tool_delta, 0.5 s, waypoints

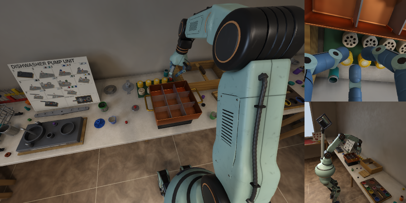R 130 481 539, -11 99 -1, -99 -11 12, 20, tips 0 -18 147, 16 9 147, -16 9 147. Base. Head -10 55. Camera 674, 0 82 57, 100 0 0

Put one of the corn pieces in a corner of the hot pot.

R394520606488495525500t500499500i500500500m500500500 B500500500 E501500
